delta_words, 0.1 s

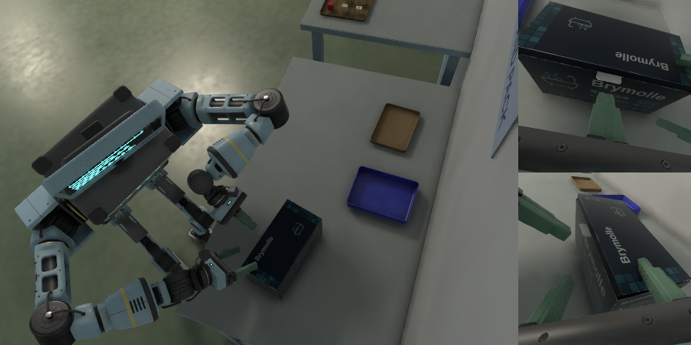R -218 1202 394, 77 42 47, 63 -40 -67, 85. L -196 1205 497, 64 64 -43, -56 0 -83, 0. Base. Camera 2136, -12 86 49, 99 14 0

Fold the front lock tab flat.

R left 1 down 2 close 1 L right 4 down 4 near 3 tipaway 0 open 1 B500500500
